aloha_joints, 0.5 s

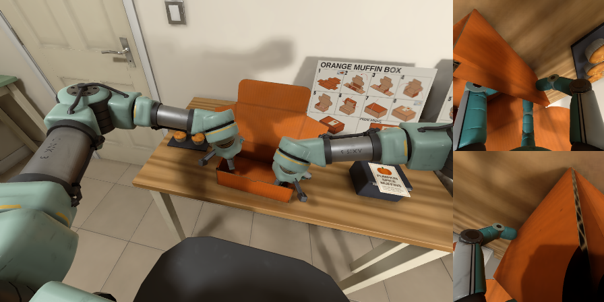R joints 95 20 -113 109 -149 91 164, 544 -83 18, 48 -10 -87, 7 99 -8, 28, tips 0 -29 133, 17 8 130, -17 8 130. L joints 92 32 -101 112 -150 91 142, 562 123 56, 50 0 -87, 11 99 7, 23, tips 0 21 133, 17 -11 131, -14 -9 131. Torso joints 284. Base. Head 14 44. Camera 104 20 523, 70 17 -70, 24 -97 0
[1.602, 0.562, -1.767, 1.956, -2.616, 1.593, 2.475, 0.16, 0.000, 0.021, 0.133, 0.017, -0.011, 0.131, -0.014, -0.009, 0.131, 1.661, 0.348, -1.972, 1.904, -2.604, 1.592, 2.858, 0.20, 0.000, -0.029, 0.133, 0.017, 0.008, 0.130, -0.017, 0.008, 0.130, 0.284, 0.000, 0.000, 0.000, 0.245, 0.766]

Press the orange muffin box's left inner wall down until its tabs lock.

[1.795, 0.541, -1.726, 1.716, -2.032, 1.689, 1.711, 0.18, 0.000, 0.021, 0.133, 0.018, -0.010, 0.132, -0.017, -0.010, 0.132, 1.644, 0.331, -2.008, 1.917, -2.689, 1.611, 2.923, 0.19, 0.000, -0.021, 0.133, 0.020, 0.011, 0.133, -0.020, 0.011, 0.133, 0.283, 0.000, 0.000, -0.001, 0.245, 0.766]
